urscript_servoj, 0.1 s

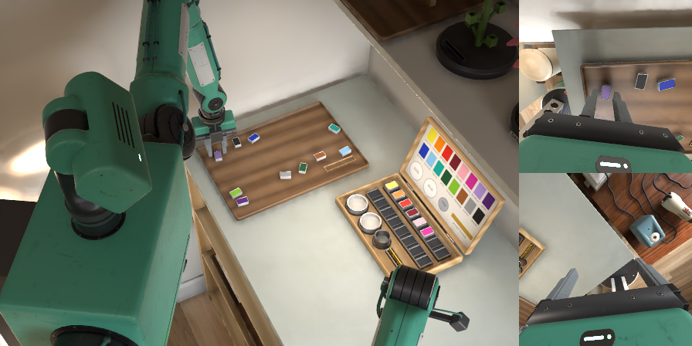R joints 62 9 -72 92 -117 103 -105, 541 51 237, 0 0 -100, 0 -100 0, 110. L joints 35 104 -117 98 115 -9 79, 70 687 37, 1 -1 -100, 94 35 0, 29. Torso joints 843. Camera 400 -592 1509, -11 63 -77, 99 12 -4
servoj([1.0900, 0.1654, -1.2519, 1.6013, -2.0501, 1.7918, -1.8371]) # right
rq_move(0) # right
servoj([0.6076, 1.8095, -2.0460, 1.7160, 2.0126, -0.1498, 1.3779]) # left
rq_move(188) # left
set_torso([0.843])

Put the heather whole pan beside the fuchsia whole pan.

servoj([0.6324, 1.7929, -2.0783, 1.6980, 2.0378, -0.1421, 1.3545]) # left
